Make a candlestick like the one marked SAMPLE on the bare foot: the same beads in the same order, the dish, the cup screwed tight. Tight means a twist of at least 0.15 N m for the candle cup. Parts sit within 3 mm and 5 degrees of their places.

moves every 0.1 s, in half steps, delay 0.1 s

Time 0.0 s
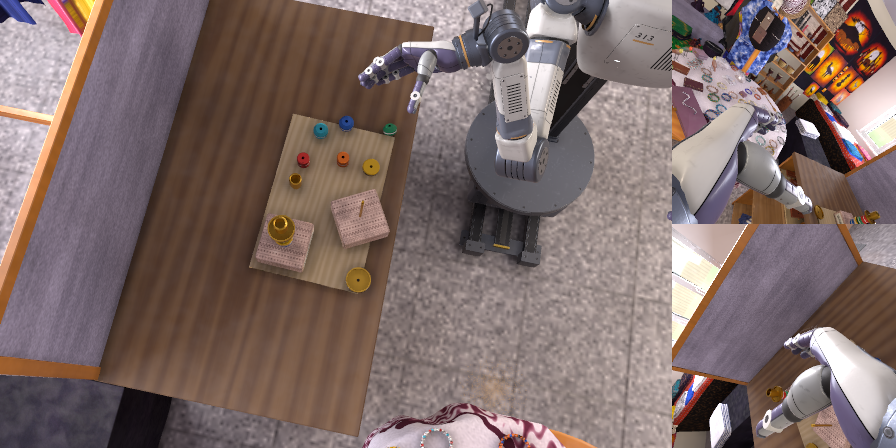C575 R525749382437521425432531566096t515488623i521606624m504606625r487607622l472604602e601804373 L653758313402520494494502600096t515512623i521394624m504394625r487393622l472396602e733824358

hold
R500496500 L500496500
R500488500e500488500 L500488500e500488500
R500476500e500476500 L500476500e500476500
R500464500e500464500 L500464500e500464500
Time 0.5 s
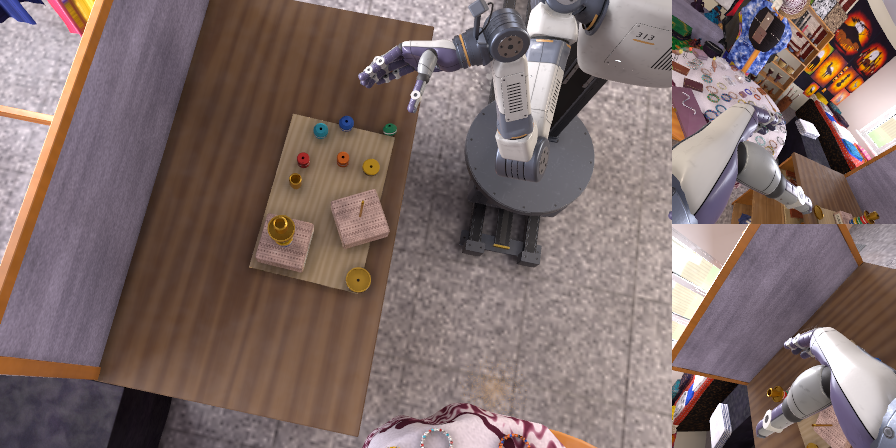C575 R525747382437521425432531566096t515488623i521606624m504606625r487607622l472604602e601803373 L653757313402520494494502600096t515512623i521394624m504394625r487393622l472396602e733823358

R499454502e498454499 L499454502e499456497
R500446500e497446497 L500446500e498448495
R500450500e498450499 L500450500e499452497
R500454500e500454500 L500454500e498454499
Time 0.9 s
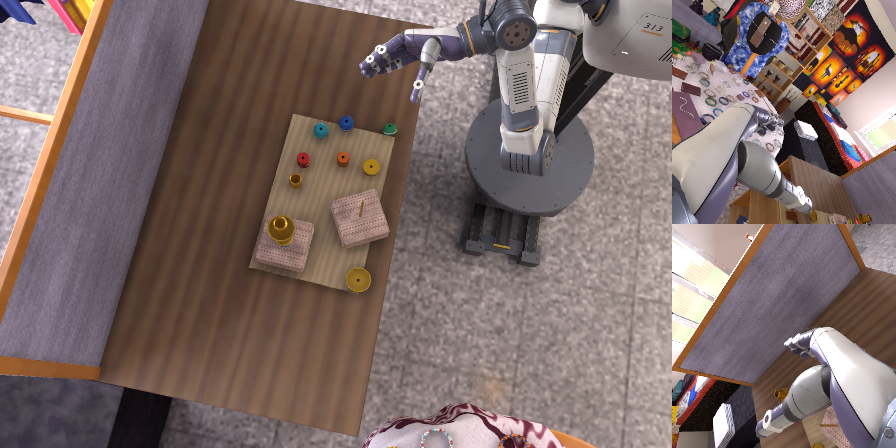C575 R525736382437521425432532566096t515488623i521606624m504606625r487607622l472604602e601791372 L653746313402520494494502600096t515512623i521394624m504394625r487393622l472396602e733811357

R500456500e500456500 L500456500e500456500
R500458500e500458500 L500458500e502458501
R500458500e500458500 L500458500e500458500
R500456500e500456500 L500456500e500456500
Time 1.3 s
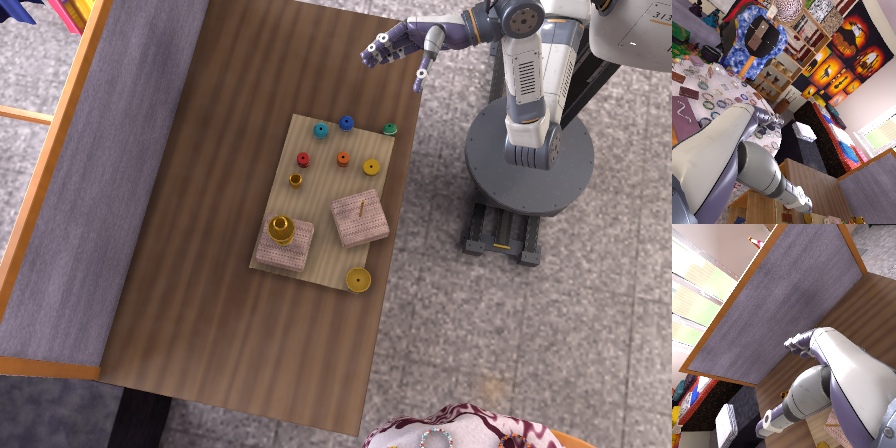C575 R525727382437521425432532566096t515488623i521606624m504606625r487607622l472604602e601782372 L653737313402520494494502600096t515512623i521394624m504394625r487393622l472396602e733802357

R500458500e502458501 L500458500e499458502
R500454500e500454500 L500456500e500456500
R500458500e500458500 L500458500e500458500
R500458500e500458500 L500458500e500458500
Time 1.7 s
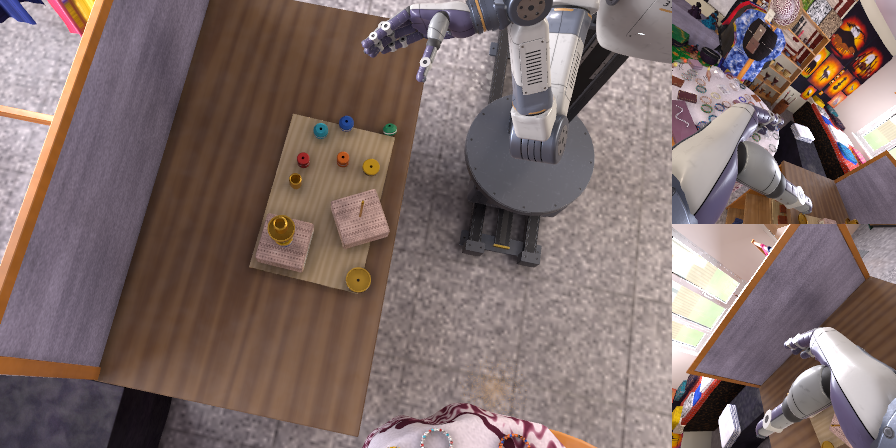C575 R525719382437521425432532566096t515488623i521606624m504606625r487607622l472604602e601776372 L653729313402520494494502600096t515512623i521394624m504394625r487393622l472396602e733796358

R500460500e502460501 L500460500e500458500
R500458500e500458500 L500456500e500456500
R500458500e500458500 L500458500e500456500
R500460500e500460500 L500460500e501460503
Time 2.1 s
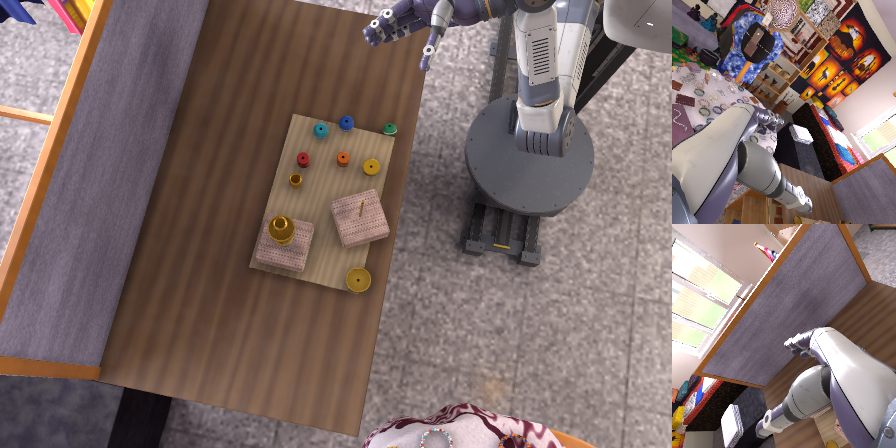C575 R525711382437521425432532566096t515488623i521606624m504606625r487607622l472604602e601767372 L653720313402520494494502600096t515512623i521394624m504394625r487393622l472396602e733787357

R500464500e502464501 L500464500e502462505
R500472500e505472504 L500470500e504468508
R500484500 L500486500
L500496500
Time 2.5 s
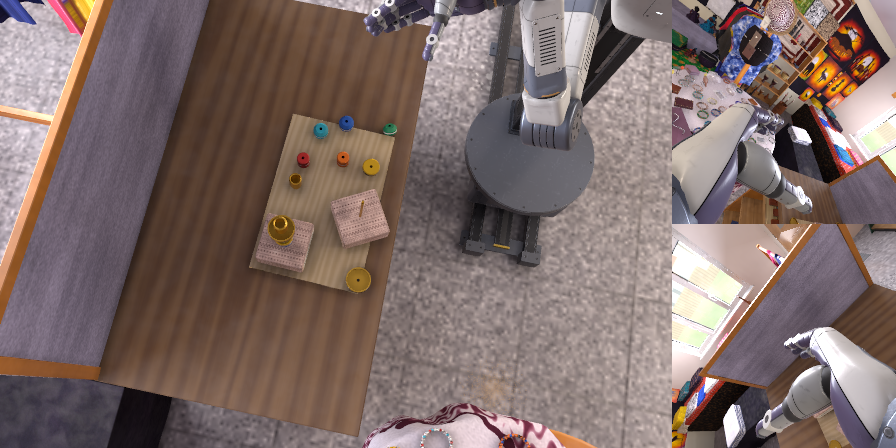C575 R525704382437521425432532566096t515488623i521606624m504606625r487607622l472604602e601760373 L653714313402520494494502600096t515512623i521394624m504394625r487393622l472396602e733779358

hold
hold
hold
hold
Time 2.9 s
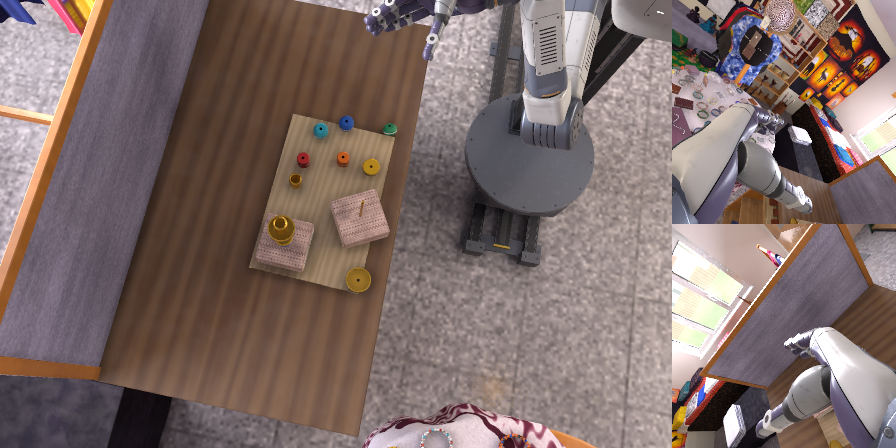C575 R525704382437521425432532566096t515488623i521606624m504606625r487607622l472604602e601759373 L653714313402520494494502600096t515512623i521394624m504394625r487393622l472396602e733779358

hold
Ri499500500m500493500r500499500
Ri497500500m500467494r500480501l501492504
Ri495500500m501445473r501448487l503463506
Ri495500500m502449457r502437457l507439486
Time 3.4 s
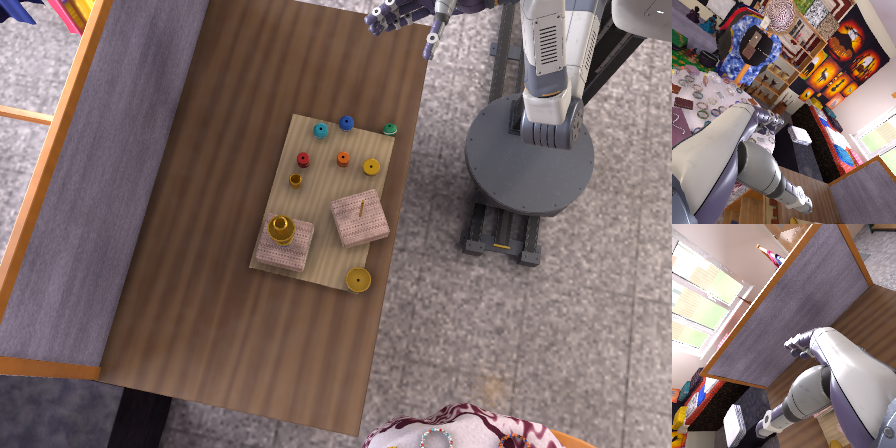C575 R525704382437521425432532566096t515488623i520606624m504594625r487601622l472603603e601759373 L653714313402520494494502600096t515512623i521394624m504394625r487393622l472396602e733779358

Rm502472461r502458447l506447460
Rm501492478r502486461l505474456
Rm500497492r501499487
Rm500500495r500500498
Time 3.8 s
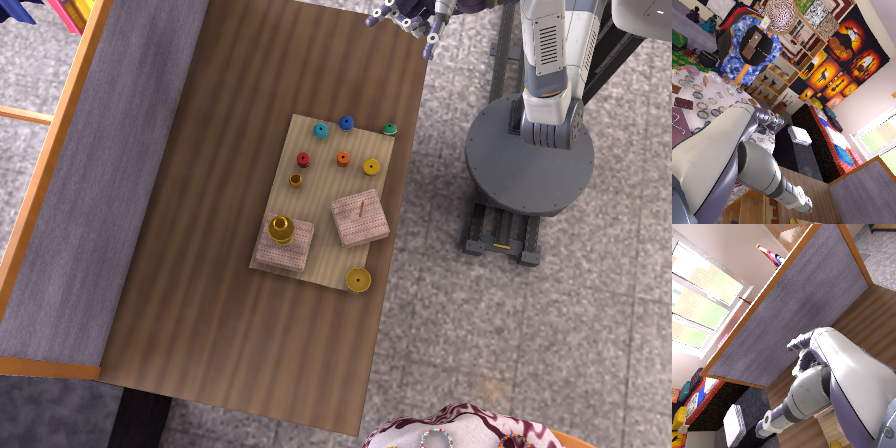C575 R525704382437521425432532566071t515488623i515605624m506544579r490540569l479538567e601759373 L653714313402520494494502600096t515512623i521394624m504394625r487393622l472396602e733779358

Rm500500496r500500498
Rl500500498
hold
Rr500500498l500500498
Rl500500498
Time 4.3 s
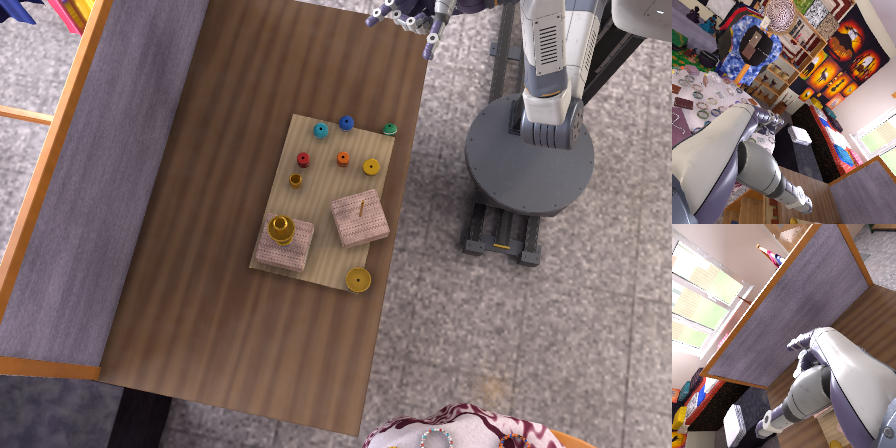C575 R525704382437521425432532566071t515488623i515605624m506543574r490540566l479539560e601759373 L653714313402520494494502600096t515512623i521394624m504394625r487393622l472396602e733779358

hold
hold
hold
Rr500501500
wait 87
R497522508504500499500t500502501i500496501
R495546515508498496500t500512502i500483502
R491574520513496494500t500512501i500483501
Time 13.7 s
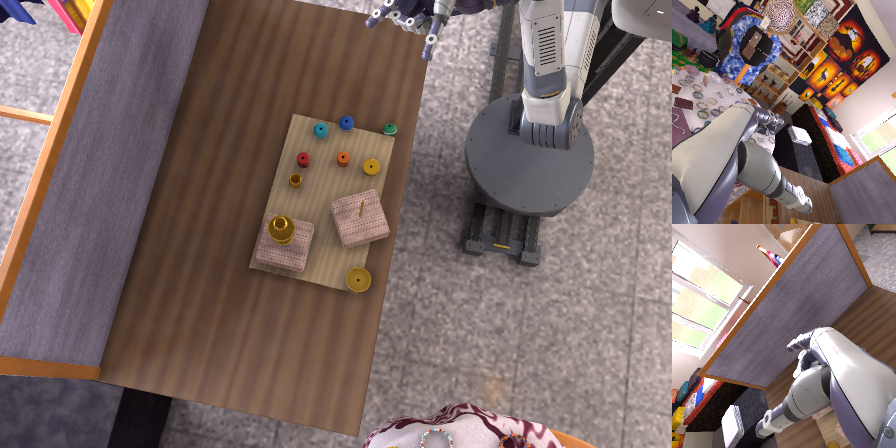C575 R525707383437523426432531567069t515489623i515603624m506543574r490540566l479539560e602760373 L653714313402520494494502600096t515512623i521394624m504394625r487393622l472396602e733779358

R488592523517496493500t500513500i500487500
R488604523520496492500t500508500i500496500e508574537
R487608525520494490500i500495500e505580546
R487608525520494490500t500504498e492592565
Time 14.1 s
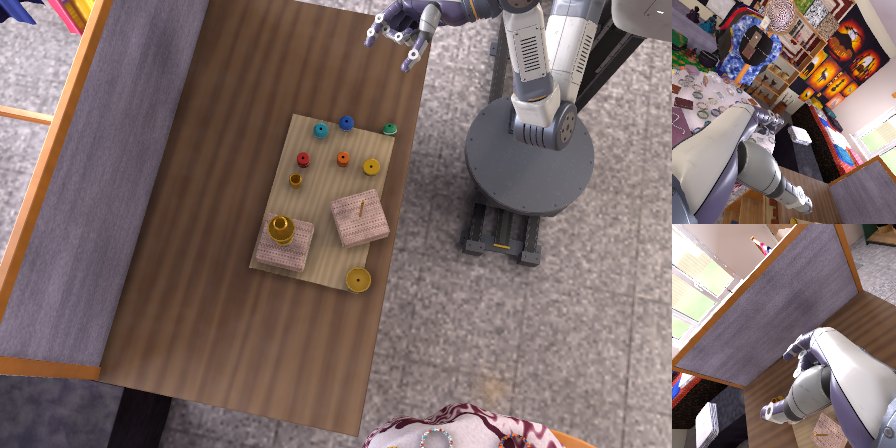C575 R522729388442536427431526568045t515504625i515586625m506543574r490540566l479539560e603776381 L653714313402520494494502600096t515512623i521394624m504394625r487393622l472396602e733779358

R489604526520496492500t500500499l500500499e499590570
R489608526520496492500t500513500i501486499m500500498r500500498l500500498e515582565
R489608524520494492500t500503500i500497500m501500500r499500500l500500499e520578575
R491606525520494492500t501516499i501488499m500500498r500500499l501500499e515578588
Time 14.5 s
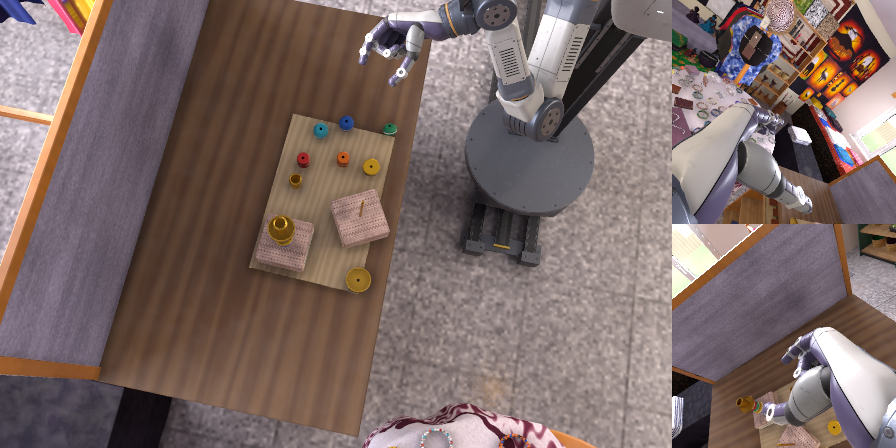C575 R520751394447549431430520568032t515512624i516575625m506543573r490540565l478539559e605794395 L653714313402520494494502600096t515512623i521394624m504394625r487393622l472396602e733779358

R490606528522496493500t500499500i499507501m500500501r500500501l501500501e519570590
R488606528520496490500i499507500e518566598
R489608526520496490500l500500501e515562614
R489608526520496492500e507558636
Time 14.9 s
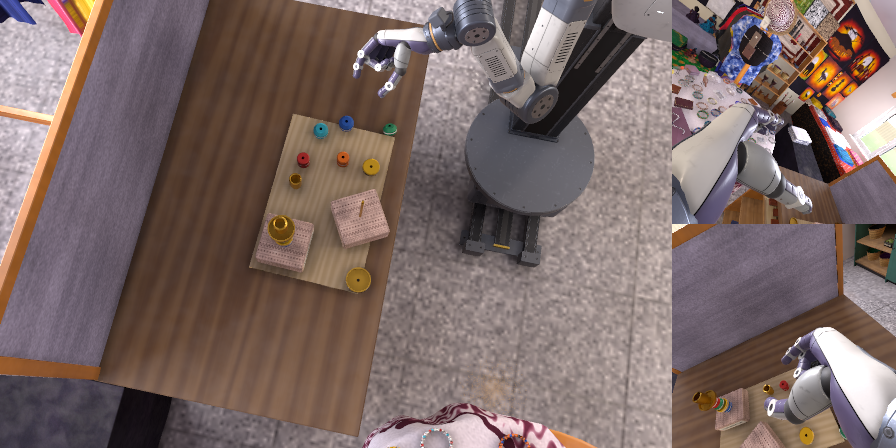C575 R518774399452562438429514569035t515512624i515582625m506543574r490540566l479539560e609808416 L653713313402520494494502600096t515512623i521394624m504394625r487393622l472396602e733779358

R489606526520494492500e501548647
R489606526520494492500e493534650
R491606526520494492500e488520647
R491606526520496492500e484506641
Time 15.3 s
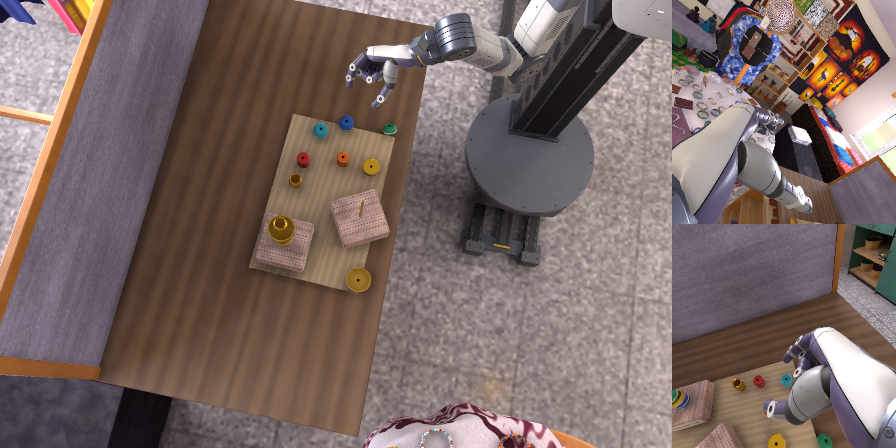C575 R516793404457571444427509568036t515511624i515582625m506543574r490540566l479539560e609814439 L653714313402520494494502600096t515512623i521394624m504394625r487393622l472396602e733779358

R491606525520496492500e478492634
R489606524518494491500e471480625
R489606526518494491500e466472609
R489606526520494490500e467472586
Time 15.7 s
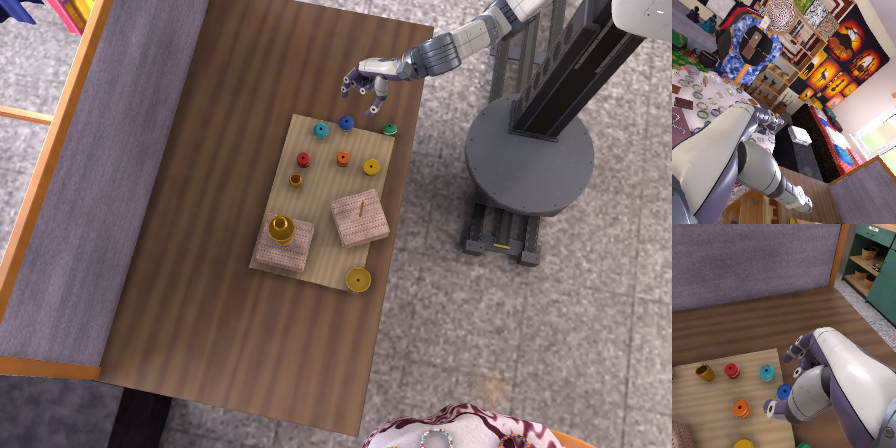C575 R514819410464582455425504566036t515511624i515582625m506543574r490540566l479539560e603812472 L653714313402520494494502600096t515512623i521394624m504394625r487393622l472396602e733779358

R492596523518496491500e482482551
R492576516515496495500e495492521
R495552509510498497500e500498506
R499524504505498498500
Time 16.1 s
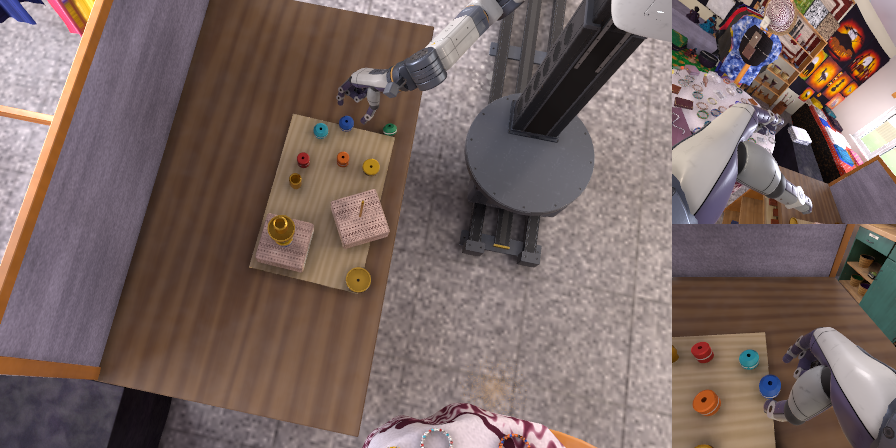C575 R513835414469587463423500564036t515511624i515582625m506543574r490540566l479539560e601810478 L653714313402520494494502600096t515512623i521394624m504394625r487393622l472396602e733779358

R499508502
hold
hold
hold
R496510494t500504500i501496500
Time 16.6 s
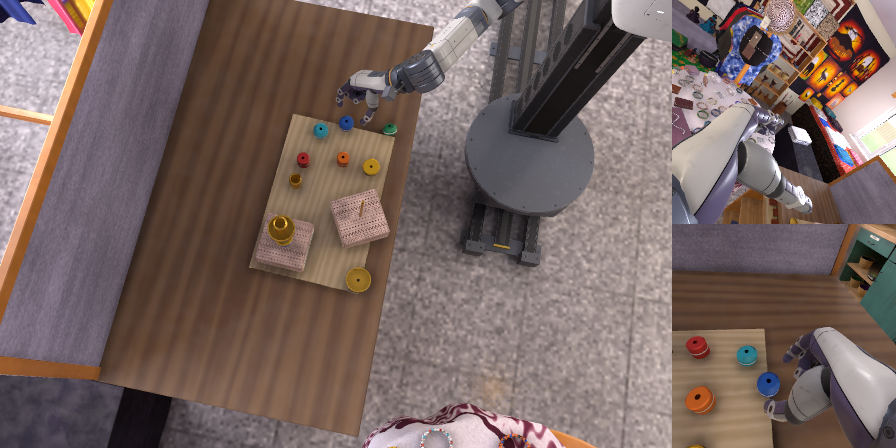C575 R513836415470588463423500564036t515511624i515582625m506543574r490540566l479539560e600809479 L653714313402520494494502600096t515512623i521394624m504394625r487393622l472396602e733779358

R491522488t501515498i502486499m500500498r500500498l500500498
R490528486t500506500i501495500m500501500r500499500l500500499
R490528486t501517497i501484497m500500498r500500498l500501498
R491524488t499495501i499504501m500500501r500500501l500500501
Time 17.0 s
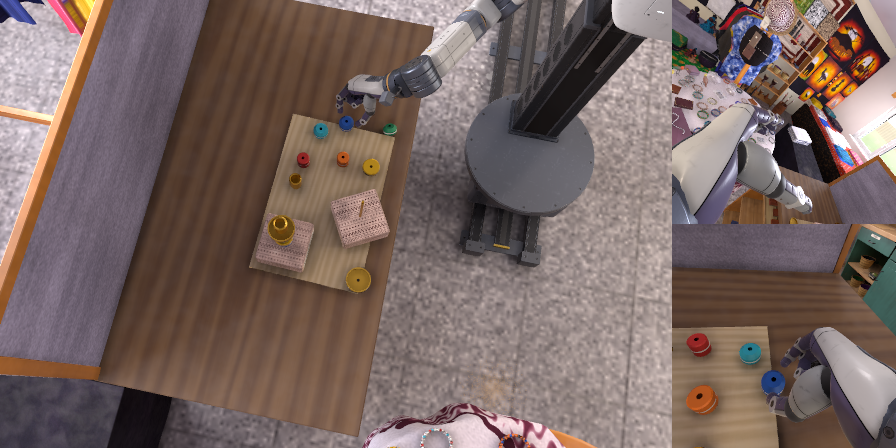C575 R511840413469588463423500564023t516521624i516574625m506544573r490540565l479539559e600810476 L653714313402520494494502600096t515512623i521394624m504394625r487393622l472396602e733779358

R493518491
Ri499510501
Rr500500501
Ri500501500
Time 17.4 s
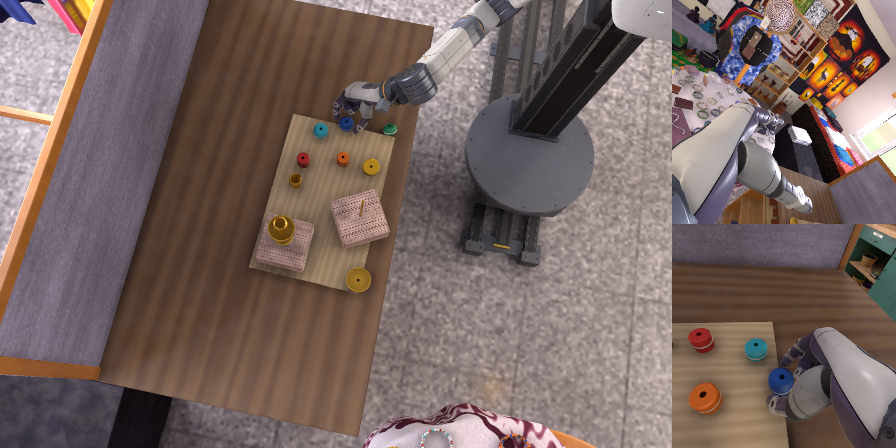C575 R510843411470588463423500564027t515517625i515576625m506544574r490540566l478539559e600811475 L653714313402520494494502600096t515512623i521394624m504394625r487393622l472396602e733779358

hold
R500502500
Rt501506500i500495500
hold
Rt500506500i500495500
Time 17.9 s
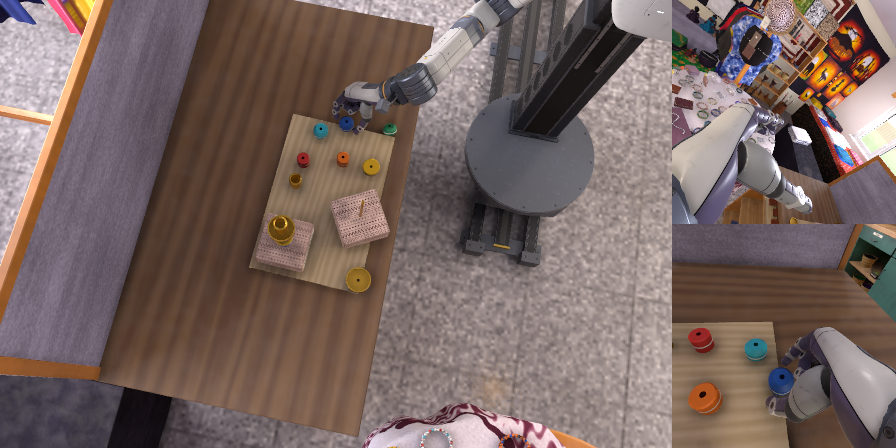C575 R510843411469588463423500564025t515519625i515575625m506544574r490540566l478539559e600811475 L653714313402520494494502600096t515512623i521394624m504394625r487393622l472396602e733779358

Rt500505500i500495500
Rt500504500i500495500
Rt500505500i500495500
Rt500502500i499500500
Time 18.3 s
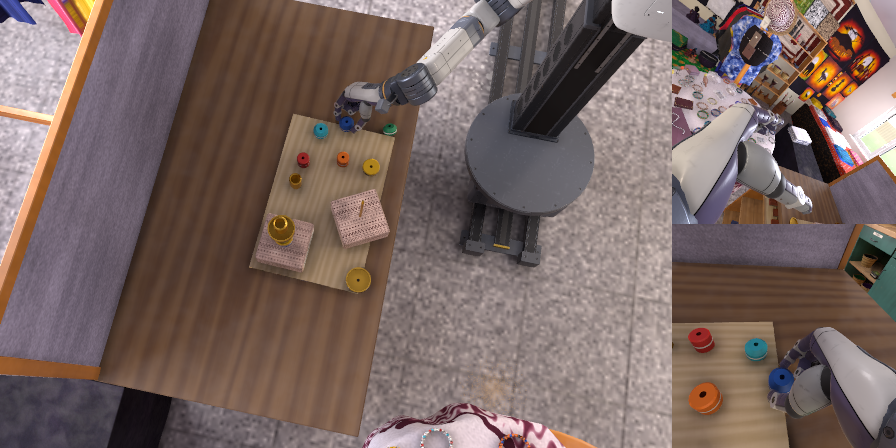C575 R510843411469588463423500564018t515524625i515571626m506544574r490540566l478539559e600811475 L653714313402520494494502600096t515512623i521394624m504394625r487393622l472396602e733779358

Rt500508498i500492498m500500499r500500499l501500499
Rt501516496i502484496m500500497r500500497l501500497
Rt502521493i504478493
Ri503479494m500500497r500500497l501500497
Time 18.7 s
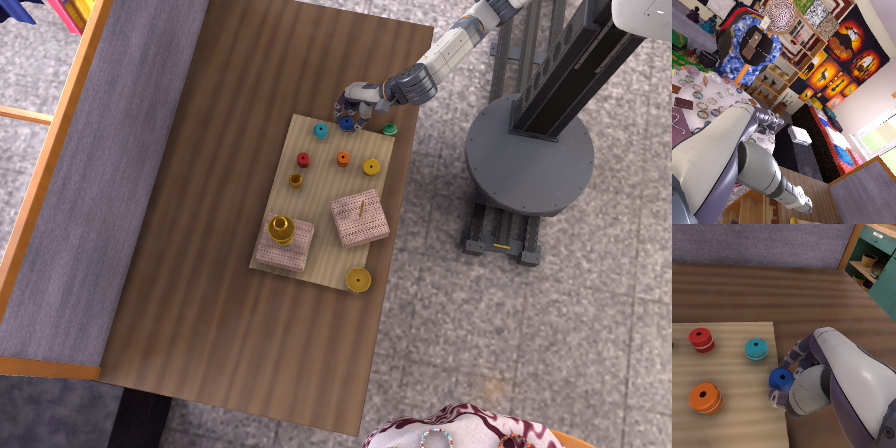C575 R510843411470588463423500564015t515526624i515570625m506544573r490540565l479539558e600811475 L653714313402520494494502600096t515512623i521394624m504394625r487393622l472396602e733779358

Rt502521493i503478493m500500497r500500497l501501497
Rt502521494m500500497r500500497
Rm500500497r500500497l500500498
Rm500500497r500500497l500500498
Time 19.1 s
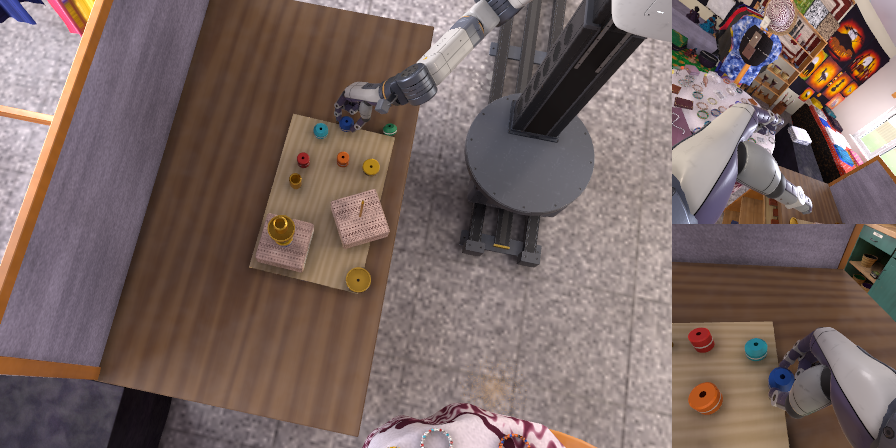C575 R510844411470588463423500564015t515527624i516569625m506544569r490540561l479540555e600811475 L653714313402520494494502600096t515512623i521394624m504394625r487393622l472396602e733779358

R500496500
R502480494500496500500m500500497r500501498l500501498
R503462484500492500500
R508444465500488500500e475494493
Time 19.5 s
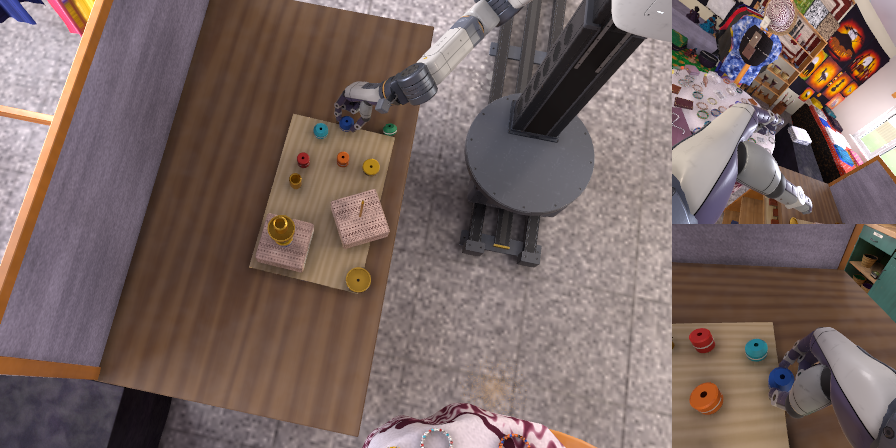C575 R510842411470588463423500563015t515527624i516569625m506544565r491540558l479540552e599811475 L653714313402520494494502600096t515512623i521394624m504394625r487393622l472396602e733779358

R510432446500486500500m500501498r499501499l500501499e466494484
R511428434500484500500e461496471
R513430426500482500500e459496460
R513434420500482500500t503521494r500501499l500501500e457496453
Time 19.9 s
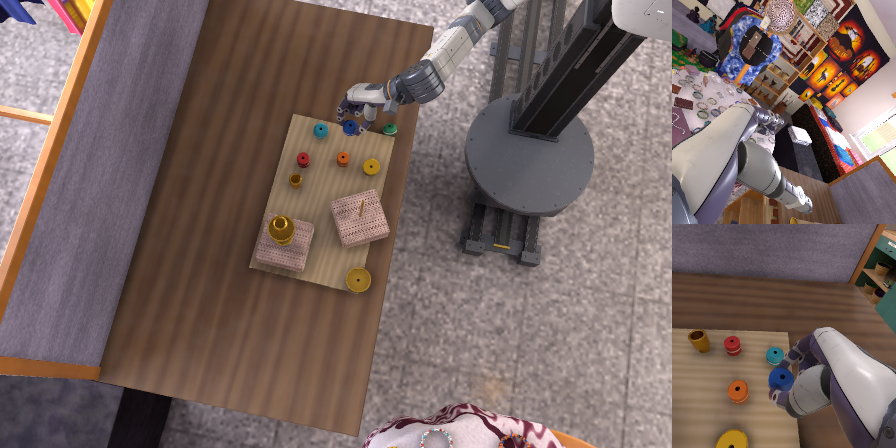C575 R512828399474588460416500554015t515527624i516569625m506545563r490541557l478541551e591809469 L653714313402520494494502600096t515512623i521394624m504394625r487393622l472396602e733779358

R514436418500482500500
R513438415500480500500
R514440418500480500500
R512444417500482500500
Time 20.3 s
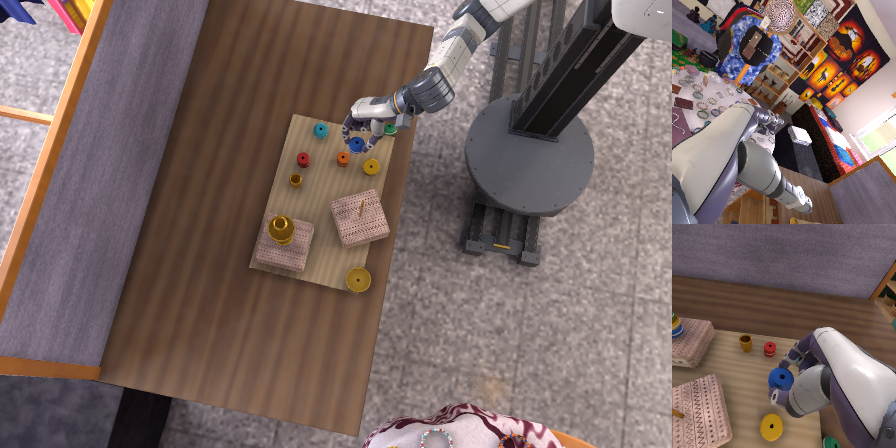C575 R515815382479588457410500543014t515527624i516569625m506545563r490542556l478542551e583808458 L653714313402520494494502600096t515512623i521394624m504394625r487393622l472396602e733779358

R514446414498482499500e461482435
R513450415498482499500
R510456423500484500500
R507468439500488500500
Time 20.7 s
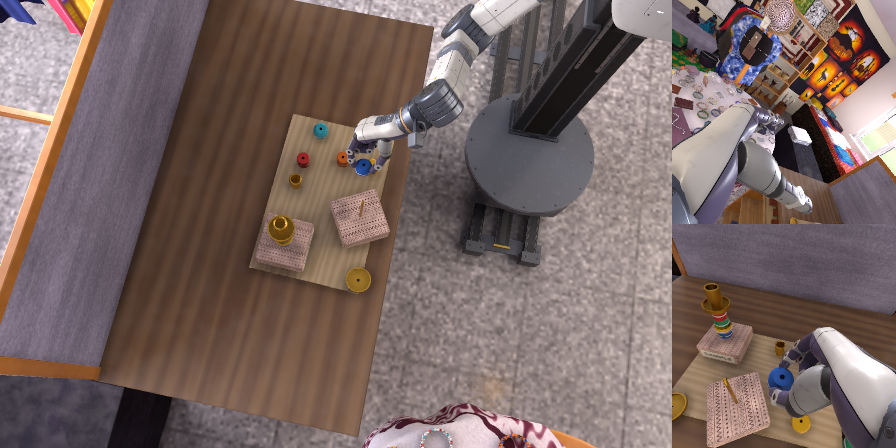C575 R518804365485588455405500531014t515527624i516568625m506545563r490542556l478542551e576804444 L653714313402520494494502600096t515512623i521394624m504394625r487393622l472396602e733779358

R504480459500492500500
R503492480
R500496494500498500500
hold
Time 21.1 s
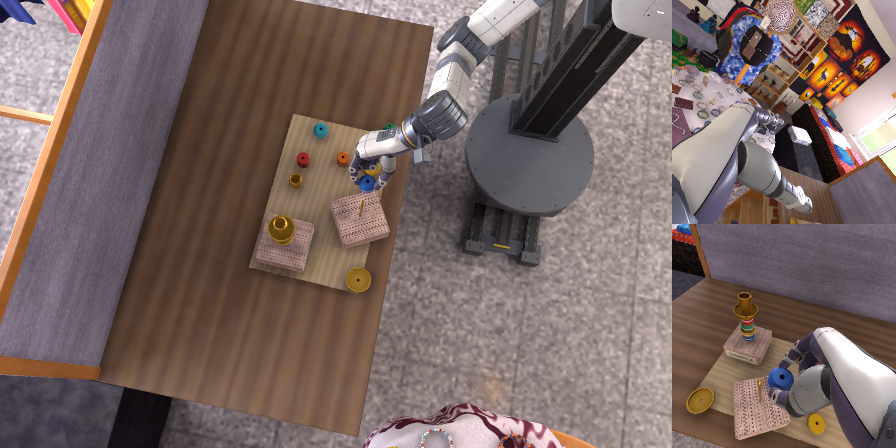C575 R519801357487588454404500527014t515527624i516568625m506545563r490542556l478542551e575803439 L653714313402520494494502600096t515512623i521394624m504394625r487393622l472396602e733779358

R499500502
hold
R499500491
R495500473
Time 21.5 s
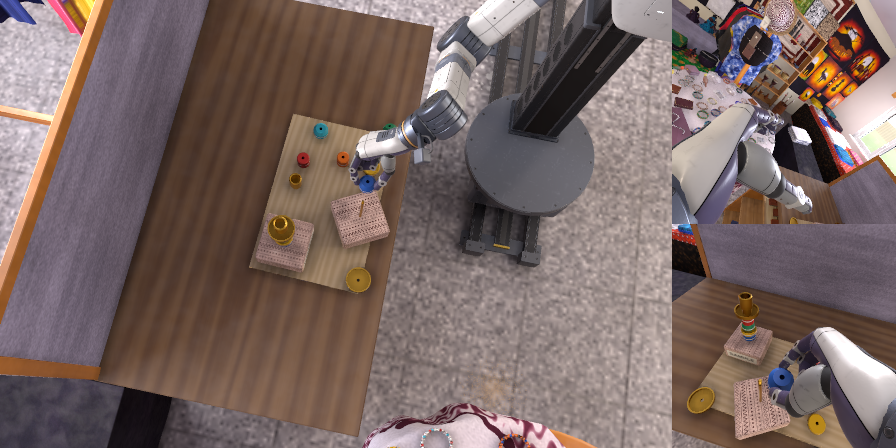C575 R519801357487588454404500526014t515527624i516568625m506545563r490542556l478542551e575803439 L653714313402520494494502600096t515512623i521394624m504394625r487393622l472396602e733779358

R492504463
R492508463
R494506475t504520494i502480494r500501500
R498502489
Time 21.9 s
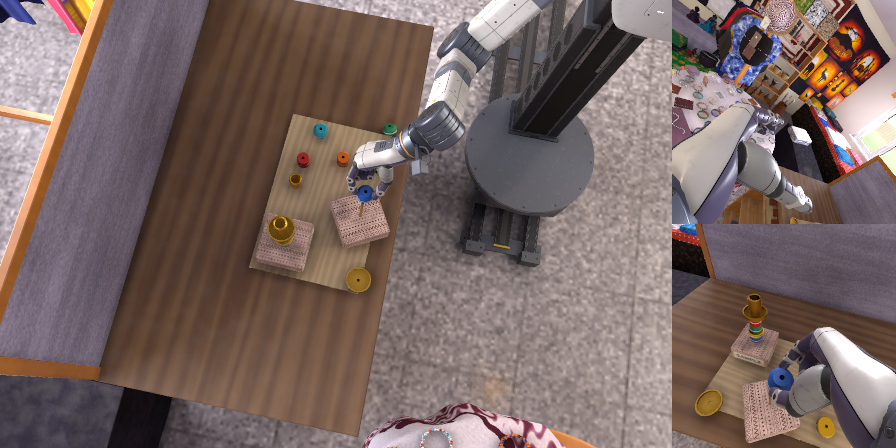C575 R517802351487588454404500526013t515528624i516568625m506545563r490542556l478542551e574801434 L653714313402520494494502600096t515512623i521394624m504394625r487393622l472396602e733779358

hold
hold
hold
hold
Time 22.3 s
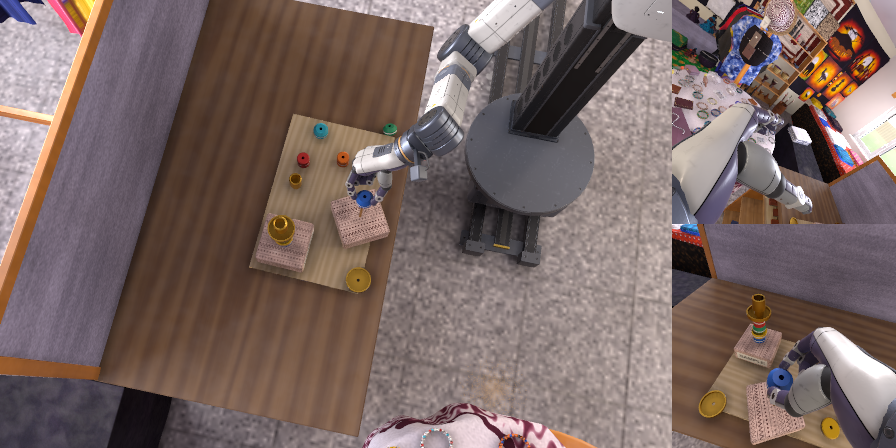C575 R517802350487588454404500526013t518527624i516567625m506545563r490543556l478542551e574801433 L653713313402520494494502600096t515512623i521394624m504394625r487393622l472396602e733779358

R498504499e495498507
R498508499t501520493i502481494
R500508500
R500508500
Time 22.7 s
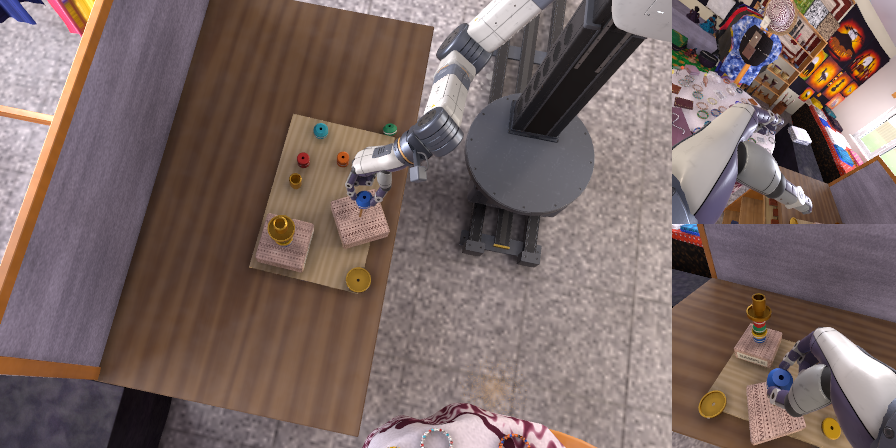C575 R517803350487588454404500526013t518528624i516567625m506545563r490543556l478542551e574801434 L653714313402520494494502600096t515512623i521394624m504394625r487393622l472396602e733779358

R500508500
R500508500
R500508500t500520494
hold
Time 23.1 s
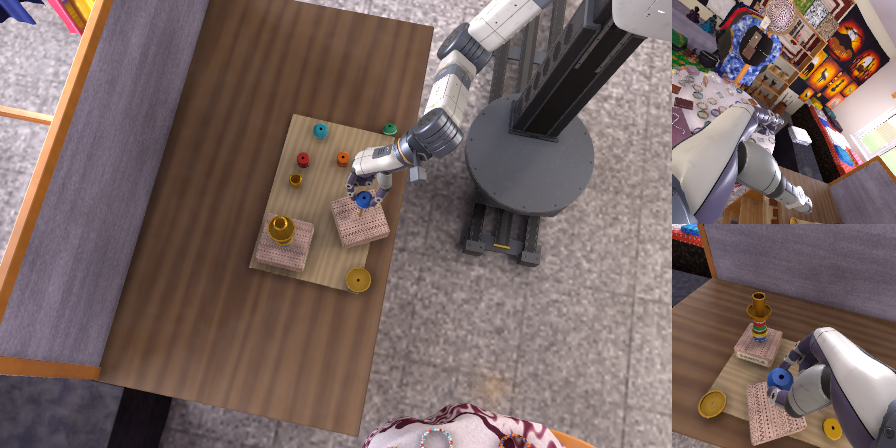C575 R517803350487588454404500526013t518527624i515567625m506545563r490543556l478542551e574801434 L653713313402520494494502600096t515512623i521394624m504394625r487393622l472396602e733779359

R498502499500500500500
hold
hold
R500502500
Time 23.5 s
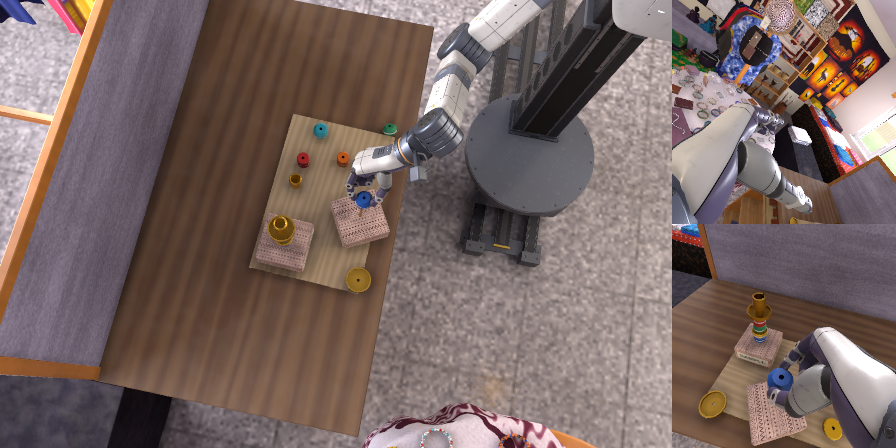C575 R517803350487588454404500526014t517526624i515567625m506545563r490543556l478542551e574801434 L653714313402520494494502600096t515512623i521394624m504394625r487393622l472396602e733779359

Rt499522493
hold
hold
R500502500501500498500
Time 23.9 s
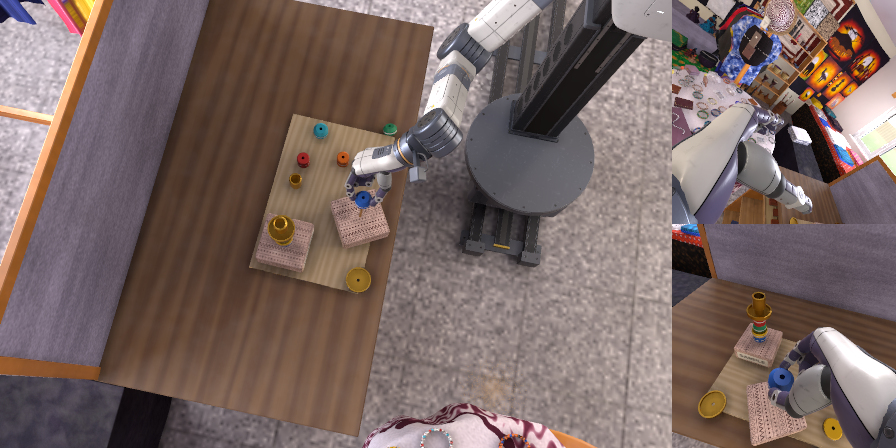C575 R517804350487588454404500526015t515526624i515568625m506545563r490543556l478542551e574801434 L653714313402520494494502600096t515512623i521394624m504394625r487393622l472396602e733779358

R499506502
R499506502
hold
hold
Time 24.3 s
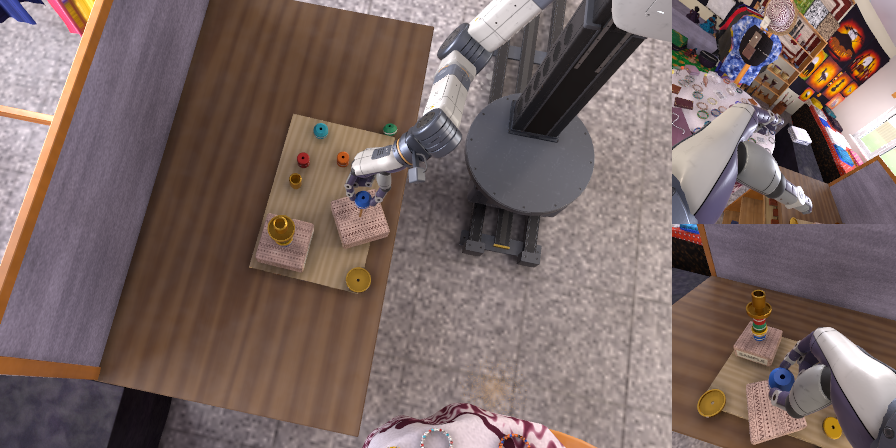C575 R517805350488588454404500526015t515527624i515569625m506545563r490543556l478542551e574801434 L653714313402520494494502600096t515512623i521394624m504394625r487393622l472396602e733779358

hold
R500518500
R500538500
R500558500
R500568500
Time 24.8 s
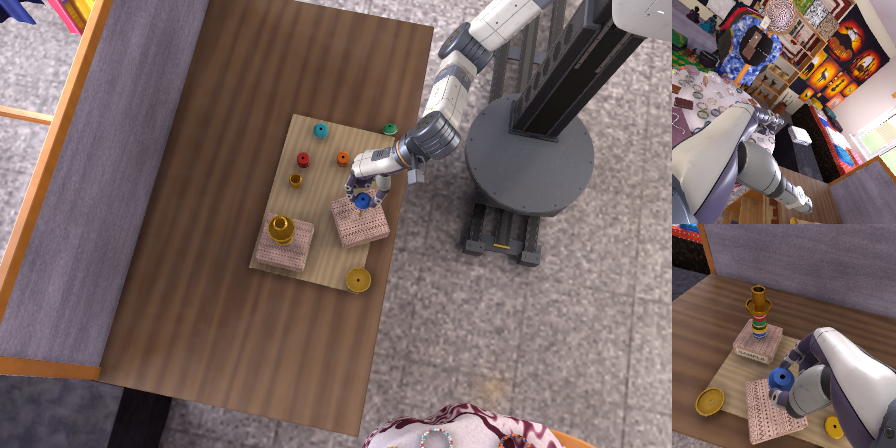C575 R517808350488588454403500526015t515526624i515569625m506545563r490543556l478542551e575802435 L653714313402520494494502600096t515512623i521394624m504394625r487393622l472396602e733779358

R502574501
R502574501e514512520
R499566502
R499552502
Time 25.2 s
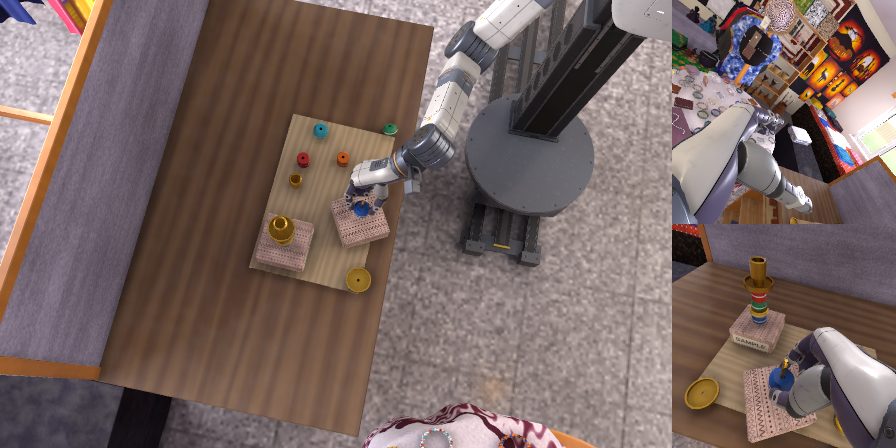C575 R517823350488588454404500526015t515527624i515569625m506545563r490543556l478542551e579805439 L653714313402520494494502600096t515512623i521394624m504394625r487393622l472396602e733779358

R502534501
R500520500
hold
hold
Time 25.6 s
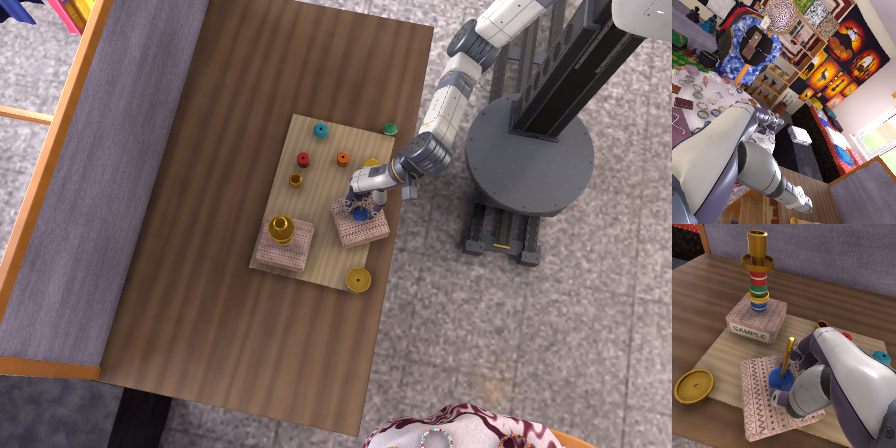C575 R517831350488588454404500526015t515526624i515569625m506545563r490543556l478542551e581806440 L653714313402520494494502600096t515512623i521394624m504394625r487393622l472396602e733779358

hold
R501500503t501511498i501489498
R501498504t499500500i500499500
R501498504t500498500i500502500
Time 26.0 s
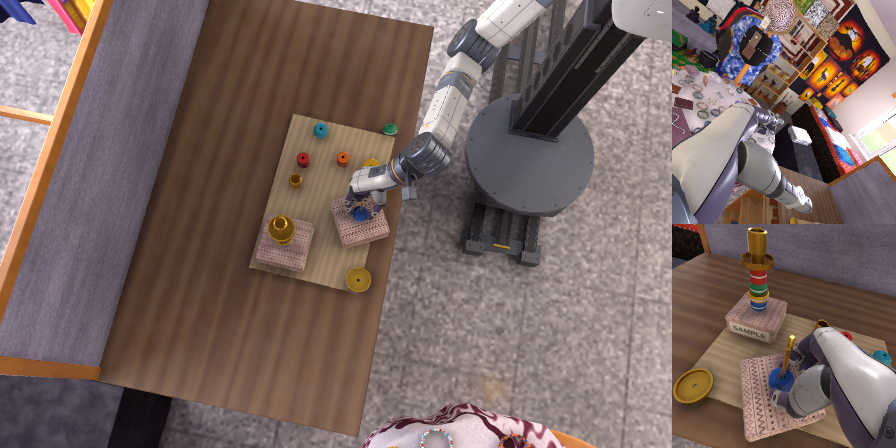C575 R517831350488588454404500526016t515525625i515569626m506545563r490543556l478542551e581806440 L653714313402520494494502600096t515512623i521394624m504394625r487393622l472396602e733779358

R503496510t500496500i500504500
R510492525500508500500t500490500i500510500m500499503r500499502l500499501
R517488542500516500500t500483500i500516500m500499507r500498504l501498505
R527490569500526500500t500487500i500512500m500499508r500499503l500499503
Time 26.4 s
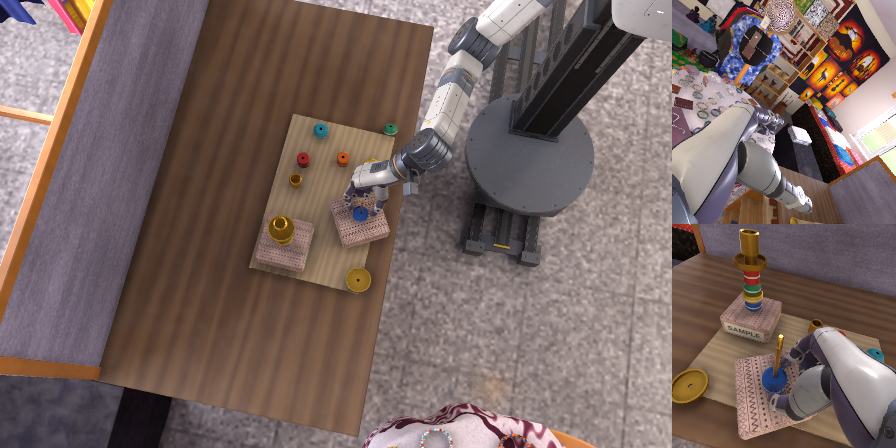C575 R519829355485588455405500531031t515515625i515580626m506544566r490542558l478541553e583808443 L653714313402520494494502600096t515512623i521394624m504394625r487393622l472396602e733779358

R533492588500532500500i500506500m500500506r500499506l501498505e538520548
R537504600500536500500m500500505l500499504e545520552
R534516601500538500500r500499505e550518552
R529536593500538500500r500500502l500500502e554516545
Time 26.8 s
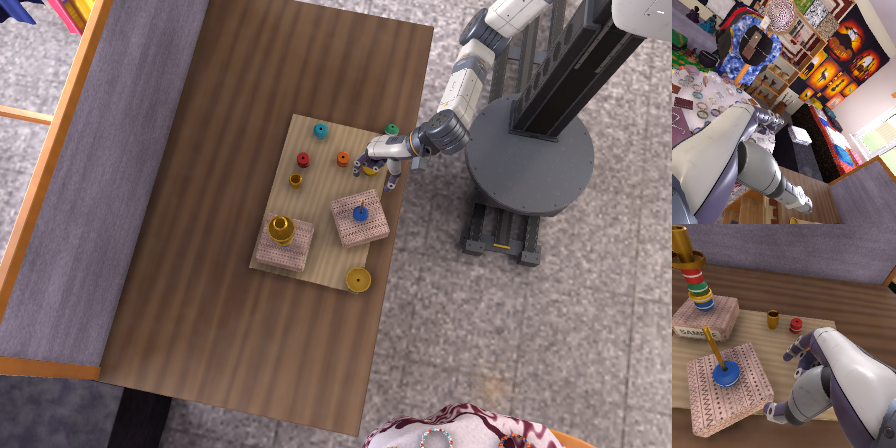C575 R524829371476588458413500550041t515508625i515586626m506543573r490541564l478539558e589811450 L653714313402520494494502600096t515512623i521394624m504394625r487393622l472396602e733779358

R518548581500536500500m500500501r500500502e549512534
R507550551500528500500
R498542523500518500500
R496526505502510501500
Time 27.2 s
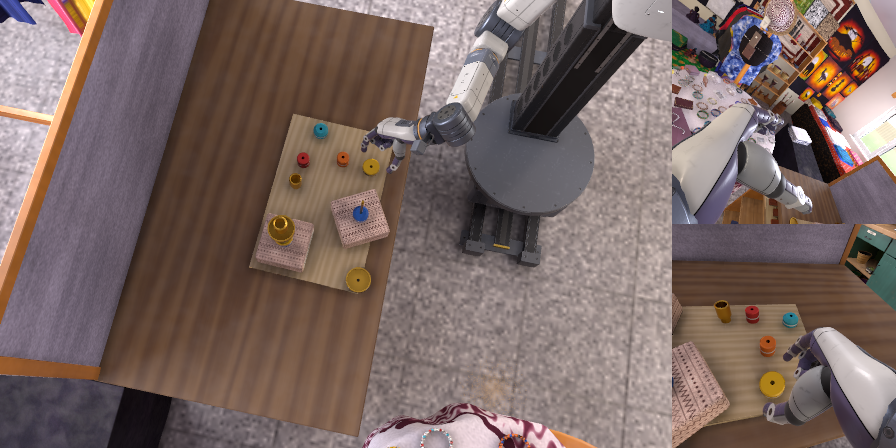C575 R527838386468588464427501568041t515508625i515586626m506543574r490540566l478539559e599813458 L653713313402520494494502600096t515512623i521394624m504394625r487393622l472396602e733779358

hold
hold
hold
R498500499t500504500i500497500
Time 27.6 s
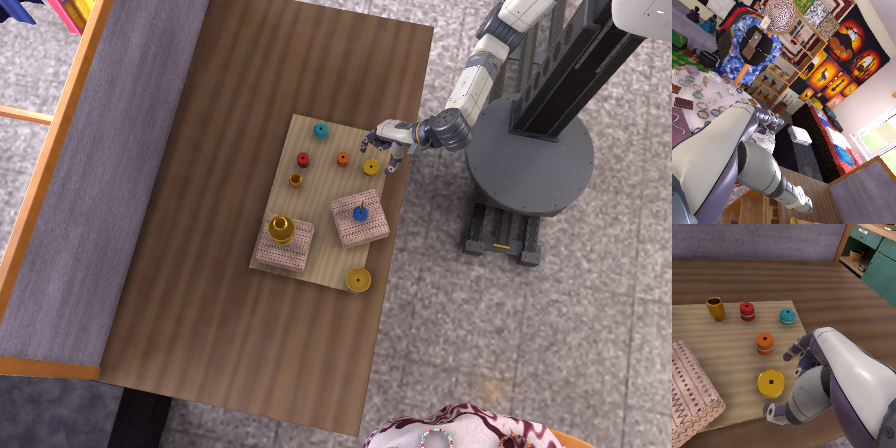C575 R527840386466588466429500570041t515508625i515586626m506543574r490540566l478539559e600814457 L653714313402520494494502600096t515512623i521394624m504394625r487393622l472396602e733779358

R497504497
R496508494i500497500
R496510494
R496510494t501509499i501491499m500500498r500500498l501500499
